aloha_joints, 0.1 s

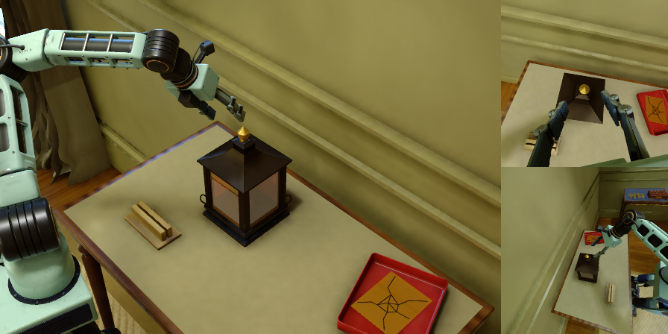R joints 98 -57 67 115 -102 -75 97, 531 112 390, 54 13 -83, 56 -79 24, 70. Torso joints 375. Base. Camera 0 -965 1285, 36 65 -66, 87 -50 -2
[1.715, -0.993, 1.168, 2.006, -1.773, -1.310, 1.689, 0.51, 0.375, 0.000, 0.000, 0.000]

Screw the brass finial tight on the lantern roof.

[1.688, -0.992, 1.149, 2.048, -1.750, -1.291, 1.661, 0.51, 0.375, 0.000, 0.000, 0.000]
